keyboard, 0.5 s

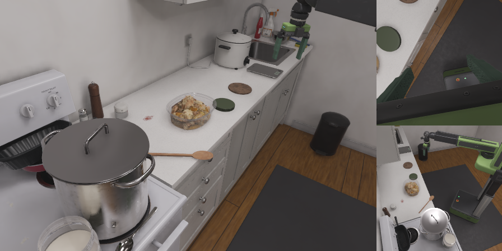R 480 381 1161, -2 100 2, 98 1 18, 110. Camera 1602, 3 57 82, 100 -6 0

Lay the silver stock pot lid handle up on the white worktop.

> a84 r6 s82 i7 j7
